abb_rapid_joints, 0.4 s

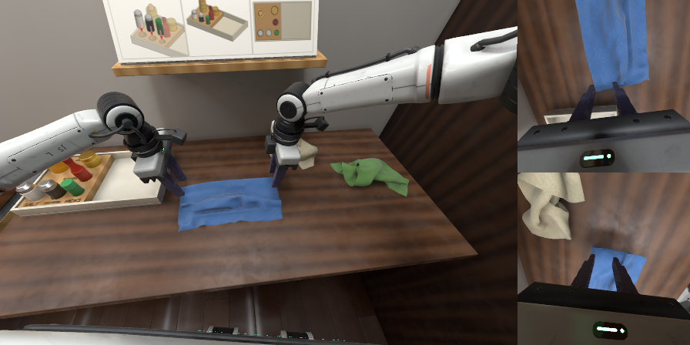R joints 108 9 -125 81 114 -56 140, 522 -25 861, 8 10 -99, -98 -16 -10, 42. L joints 64 54 -65 106 -106 89 -33, 476 255 860, 12 -7 -99, -98 -16 -11, 42. Torso joints 338. Base. Head 3 49. Camera 148 4 1304, 66 3 -75, 5 -100 0
T_ROB_R: MoveAbsJ [108.0,9.3,-125.4,80.6,114.1,-55.6,140.4], vmax, fine, tool0;
T_ROB_R: g_MoveTo 42.3;
T_ROB_L: MoveAbsJ [64.1,54.2,-65.3,106.0,-105.7,89.3,-33.2], vmax, fine, tool0;
T_ROB_L: g_MoveTo 42.4;
Set_torso [337.6];
Set_base [0.0,0.0,0.0];
Set_head [3.0,48.7];

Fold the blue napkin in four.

T_ROB_R: MoveAbsJ [102.0,5.0,-124.8,67.9,115.7,-59.0,133.5], vmax, fine, tool0;
T_ROB_L: MoveAbsJ [64.0,50.4,-66.9,97.7,-107.2,88.3,-37.6], vmax, fine, tool0;
Set_base [0.0,-0.1,0.0];
Set_head [2.9,48.6];
